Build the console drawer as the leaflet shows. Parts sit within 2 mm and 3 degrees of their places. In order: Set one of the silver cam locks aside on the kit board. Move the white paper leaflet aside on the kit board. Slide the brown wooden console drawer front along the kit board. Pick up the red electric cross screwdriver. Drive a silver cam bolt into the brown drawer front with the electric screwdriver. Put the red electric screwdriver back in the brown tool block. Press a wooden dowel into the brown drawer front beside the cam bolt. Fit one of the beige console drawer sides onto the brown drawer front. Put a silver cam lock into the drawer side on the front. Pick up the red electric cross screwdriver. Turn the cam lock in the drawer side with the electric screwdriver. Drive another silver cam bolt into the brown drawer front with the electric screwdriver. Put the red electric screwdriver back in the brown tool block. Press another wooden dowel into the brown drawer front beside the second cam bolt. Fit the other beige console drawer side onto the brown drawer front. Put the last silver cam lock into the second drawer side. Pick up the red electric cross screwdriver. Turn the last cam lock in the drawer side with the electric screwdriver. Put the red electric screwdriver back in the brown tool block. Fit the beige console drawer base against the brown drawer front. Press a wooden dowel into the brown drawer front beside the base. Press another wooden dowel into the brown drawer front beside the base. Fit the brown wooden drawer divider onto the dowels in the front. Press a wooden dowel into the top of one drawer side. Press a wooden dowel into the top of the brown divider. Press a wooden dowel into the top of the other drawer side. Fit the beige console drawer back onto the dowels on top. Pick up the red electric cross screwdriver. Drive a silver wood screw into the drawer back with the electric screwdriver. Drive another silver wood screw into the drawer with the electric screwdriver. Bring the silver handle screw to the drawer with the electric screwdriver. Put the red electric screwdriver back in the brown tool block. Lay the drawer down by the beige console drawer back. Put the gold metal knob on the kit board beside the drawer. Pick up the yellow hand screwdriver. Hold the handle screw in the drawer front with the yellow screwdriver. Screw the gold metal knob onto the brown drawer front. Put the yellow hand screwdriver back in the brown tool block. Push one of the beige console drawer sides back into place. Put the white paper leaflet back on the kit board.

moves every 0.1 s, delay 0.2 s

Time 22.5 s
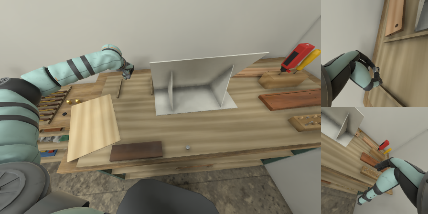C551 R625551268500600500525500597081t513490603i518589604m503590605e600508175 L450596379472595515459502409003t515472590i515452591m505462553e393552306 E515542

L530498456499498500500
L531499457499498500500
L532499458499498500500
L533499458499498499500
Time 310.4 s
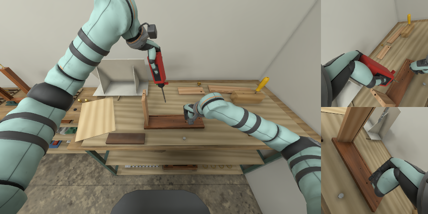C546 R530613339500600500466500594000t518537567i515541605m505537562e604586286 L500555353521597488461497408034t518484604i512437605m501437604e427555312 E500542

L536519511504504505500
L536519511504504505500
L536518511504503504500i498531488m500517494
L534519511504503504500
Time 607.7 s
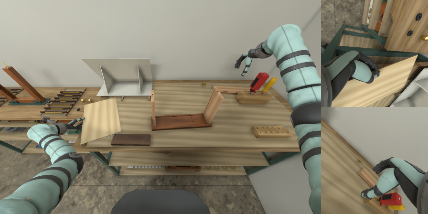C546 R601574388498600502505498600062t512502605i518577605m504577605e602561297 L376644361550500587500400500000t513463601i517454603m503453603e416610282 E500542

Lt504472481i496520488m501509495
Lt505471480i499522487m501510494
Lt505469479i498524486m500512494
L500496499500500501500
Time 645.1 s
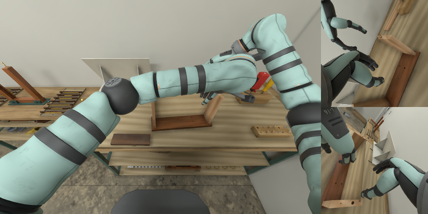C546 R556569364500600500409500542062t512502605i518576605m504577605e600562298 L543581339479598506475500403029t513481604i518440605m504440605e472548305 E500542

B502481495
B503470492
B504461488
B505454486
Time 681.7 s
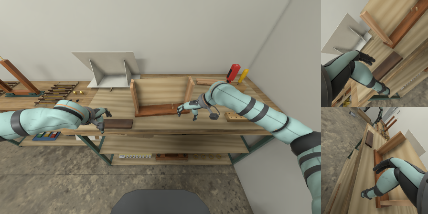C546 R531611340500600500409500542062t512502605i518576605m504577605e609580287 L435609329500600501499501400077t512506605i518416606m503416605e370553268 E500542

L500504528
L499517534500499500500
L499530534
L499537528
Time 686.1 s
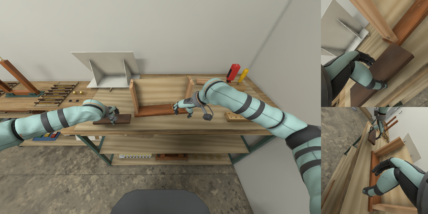C546 R521603339509598517409502542045t512511605i517568605m504569605e602575294 L434628350500600500500500400054t513494605i518427606m503427605e378568279 E500542

R469472495516499491500t500495500i500503500
R469472495516499491500t500497500
R469472495516499491500e462482521
R468472495516499491500e460482518
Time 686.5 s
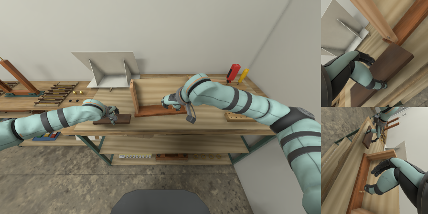C546 R507591339522589540409504541036t513516604i518563605m504565605e588566305 L434628350500600500500500400054t513494605i518427606m503427605e378568279 E500542

R468472495516499492500
R469472496517499491500
R470473495516499491500
R470473495516498492500
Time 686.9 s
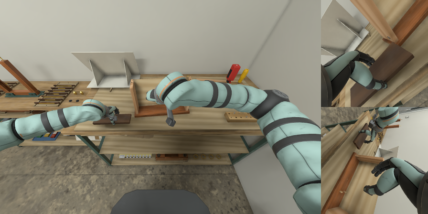C546 R495580338531575558409506541038t513514604i518565605m504565605e574559311 L434628350500600500500500400054t513494605i518427606m503427605e378569279 E500542

R470473496516498492500
R472474496515499492500
R477479496512499493500
R484485497509499495500
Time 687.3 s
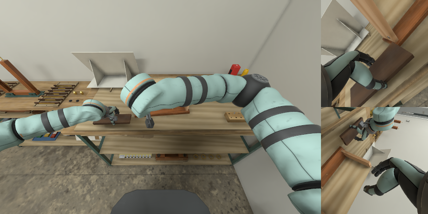C546 R482568337539554575409508541038t513514604i518565605m504565605e556549313 L434629350500600500500500400054t513494605i518427606m503427605e378569279 E500542

R492491498505499498500
R499496498
R502498498501500500500
hold
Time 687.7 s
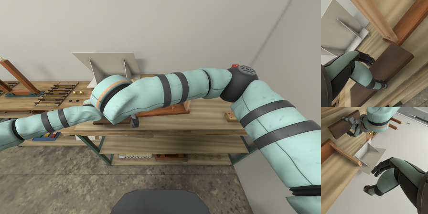C546 R474561337542540581410510542038t513514604i518565605m504565605e547544312 L434629351500600500500500400054t513494605i518427606m503427605e379569279 E500542

hold
L500498499
hold
hold
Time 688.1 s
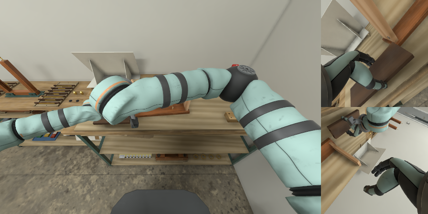C546 R474561337542539582410510542038t513514604i518565605m504565605e546544312 L434629350500600500500500400054t513494605i518427606m503427605e378569279 E500542

hold
hold
L513492499503500507500
L524485498506500514500t502459488
L530482498507501517500
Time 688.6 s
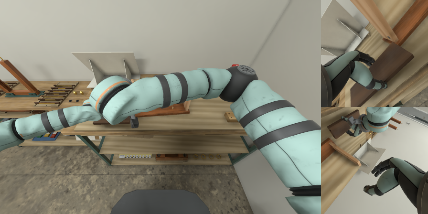C546 R474561337542539582410510542038t513514604i518565605m504565605e546544312 L434628351499600500500500400054t513494605i518427606m503427605e378569279 E500542

L532482499507501517500
L531482499507501517500
L531481499507501517500
R501498498 L530482498507501517500
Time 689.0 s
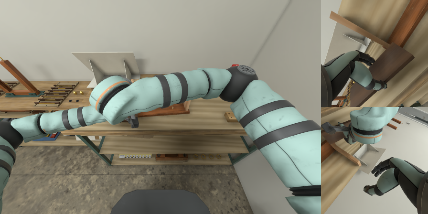C546 R474561337542539582410510542038t513514604i518565605m504565605e546544312 L446621351475596511497511401054t512494604i519427606m503427605e388571289 E500542

L530482498508500518500
L530482499508500518500e541505522
L530483499507501517500
L530483498507501517500
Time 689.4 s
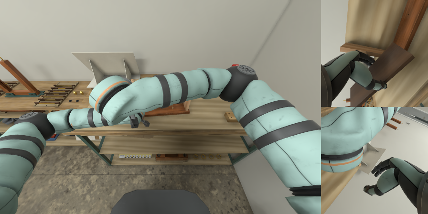C546 R474561337542539582410510542038t513514604i518565605m504565605e546544312 L460613351448583522492521403054t512494604i519427606m503427605e408575302 E500542

L529483498508501518500
R501499498 L531483499508502518500e541528499
L530483498508501517500e543545487
L527483497507500517500e541537485
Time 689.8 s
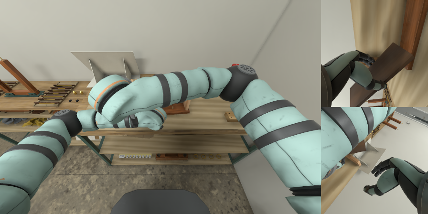C546 R474561336542539582410510542038t513514604i518565605m504565605e546544312 L470606351432566531485528405054t512494604i519427606m503427605e421578305 E500542

L527483497507500518500e536516492
L527483498508501518500t504458489i498526496e532501499
L525482499508501517500e526494502
L517479500507501515500e518491504
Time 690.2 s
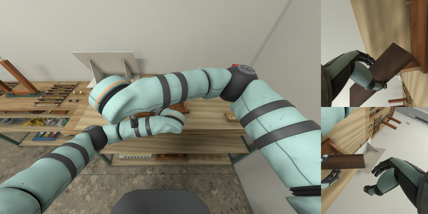C546 R474561336542539582410510542038t513514604i518565605m504565605e546544312 L482599351417543537476533408054t512494604i519427606m503427605e439593301 E500542

L510477501506501513500e510489505
L503477501504501510500e502490505
L497477500503501507500e497492505
L493479500503501505500e493494505
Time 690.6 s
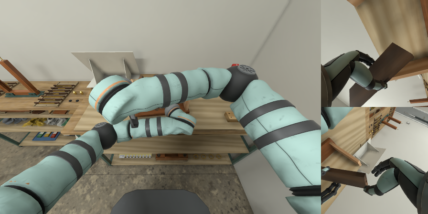C546 R474561336542539582410509542038t513514604i518565605m504565605e546544312 L489588352411519541467535412055t513494605i517427606m503427605e448590302 E500542

L491479501502500505500e492494505
L492480501501500504500e492494504
L493483501502500503500e493495503
L496490500
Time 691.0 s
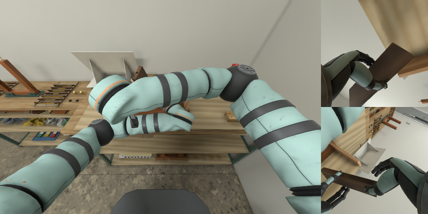C546 R474561336542539582410509542038t513514604i518565605m504565605e546544312 L486580353410512542464535413055t513494605i517427606m503427605e446588303 E500542

hold
L500498498
hold
R501499500
R505503508500499499500
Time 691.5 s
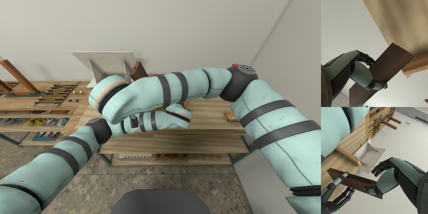C546 R474561336542539582410509542038t513514604i518565605m504565605e546544312 L485577353410510542464536414055t513494605i517427606m503427605e444587304 E500542

R508508516500498498500t500503500i500498500m500497500
R510509518t500506500i500497500m500498500
R510507517t502521496i500487498m500493498
R508505514t500503500i500498500m500499500 L500498499
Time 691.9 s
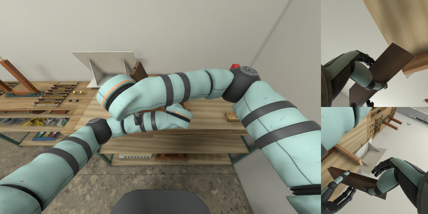C546 R475563340541539582409511540038t513514604i518564605m504564605e549545313 L485577353410510542464536414055t513494605i517427606m503427605e444587304 E500542

R506504511500500499500t500496500
R503502505t499490502i500505501 Lt502458489i500526496
R501500501500500500500
hold
